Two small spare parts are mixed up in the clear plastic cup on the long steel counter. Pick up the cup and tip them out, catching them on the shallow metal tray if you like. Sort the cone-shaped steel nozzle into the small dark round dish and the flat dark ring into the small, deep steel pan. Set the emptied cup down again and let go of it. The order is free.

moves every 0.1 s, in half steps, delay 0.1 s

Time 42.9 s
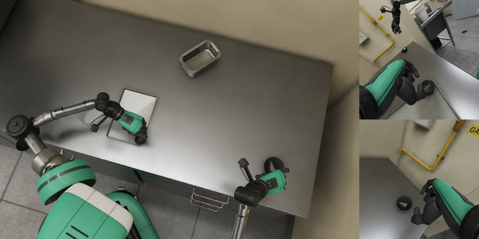C572 R582825306512594533595479524025t516519607i516574608m506544574r490540566l479539560e526810206 L457856350523596483414528542014t517473607i517433608m506456574r490459566l479461560e347830347

L502506499504514499500t498512505i498487505
L502508499506518501500t498507504i499493504
L502510499507520500500t499504502
L502510499507520500500
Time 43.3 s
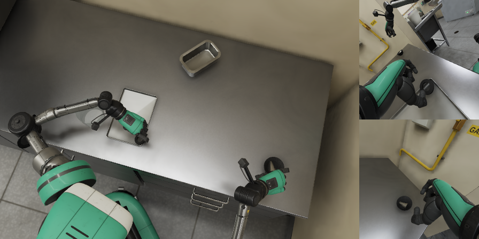C572 R582825306512594533595479524025t516519607i516574608m506544574r490540566l479539560e526810206 L457858350521596485419526553035t515487612i515418613m506456574r490459566l479461560e349829349

L502510499507520500500
L503510500507520500500t501500500
L502510499506518498500
L502508499506518498500
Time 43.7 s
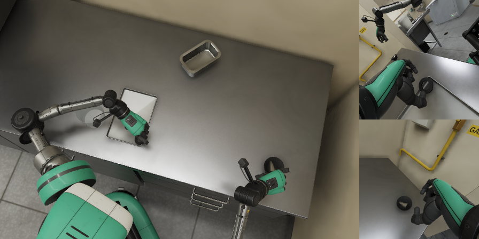C572 R582825306512594533595479524025t516519607i516574608m506544574r490540566l479539560e526810206 L457860350520597487428524565037t515489613i515418613m506456574r490459566l479461560e353827353

L502506499504514499500
L502504499504512499500
L500504500503508500500
L500502500503506500500
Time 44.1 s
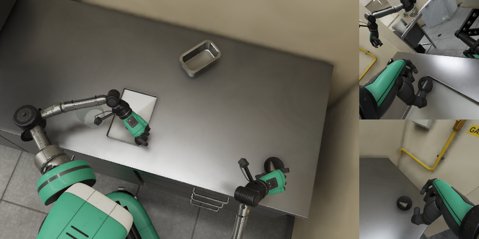C572 R582825306512594533595479524025t516519607i516574608m506544574r490540566l479539560e526810206 L458862350520597488435522573037t515489613i515418613m506456574r490459566l479461560e355826355

hold
L499500498500500500500
hold
hold
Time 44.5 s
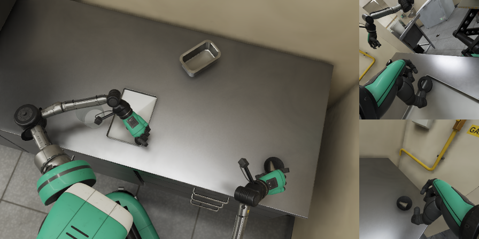C572 R582825306512594533595479524025t516519607i516574608m506544574r490540566l479539560e526810206 L458862350519597488436521574037t515489613i515418613m506456574r490459566l479461560e355825356

L500500500
L498504501
L496508501
L497508500
L499508498
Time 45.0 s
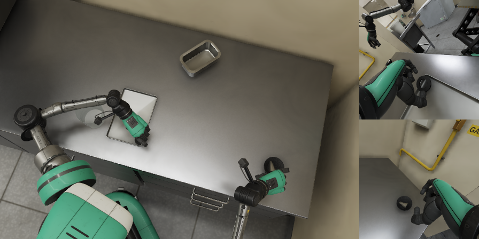C572 R582825306512594533595479524025t516519607i516574608m506544574r490540566l479539560e526810206 L457863350519597488436521574037t515489613i515418613m506456574r490459566l479461560e355825355

L500510500
L500510500
L500510500
L500510500
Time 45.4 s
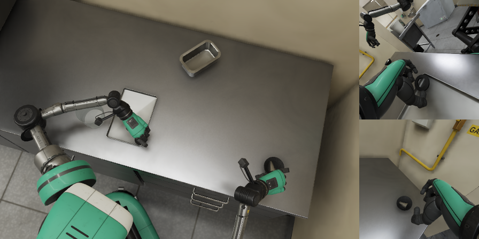C572 R582825306512594533595479524025t516519607i516574608m506544574r490540566l479539560e526810206 L457865350519597488436521574037t515489613i515418613m506456574r490459566l479461560e355826355

L500510500
L500508500
L500500500
hold
hold
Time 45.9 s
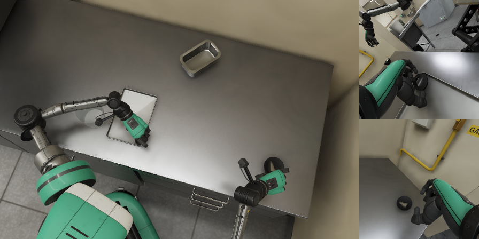C572 R582825306512593533595479524025t516519607i516574608m506544574r490540566l479539560e526810206 L457867350519598489436521574036t515488612i515418613m506456574r490459566l479461560e355826355

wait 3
L500502500t500499498i500501498
L502506499t500498499i500501500
L502508499t500496499i500504499m500500498r500500499l500500498
L500508497t500496500i500505500m500500497r500500497l501500497
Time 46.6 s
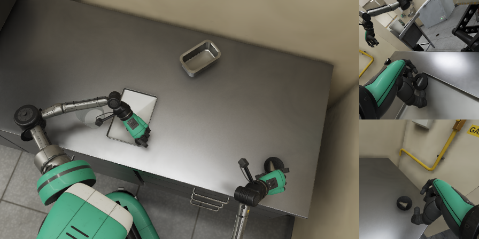C572 R582825306512594533595479524025t516519607i516574608m506544574r490540566l479539560e526810206 L457867350519597489436521574035t515487611i515419612m506456574r490459566l479461560e355826355

Lt500495500i500505499m500500497
Lm500500497r500500497l501499497
Lm500500497r500500497
Lt501498500m500500497l500500498
